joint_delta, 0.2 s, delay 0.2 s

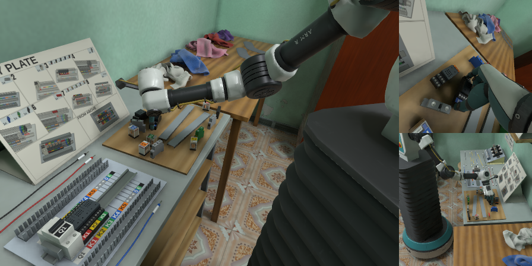R joints 4 38 64 3 -83 108, 285 -639 806, -1 0 -100, -46 -89 0, 49, tips 15 3 126, 15 91 127, 6 43 66, -10 41 59, -21 39 53. Torso joints 441. Base. Camera 455 145 1322, -34 -75 -57, -93 34 11

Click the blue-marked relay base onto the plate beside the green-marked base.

R497503507502495501485t501522499i501480500m500500497r499501497l500501498 B500500500
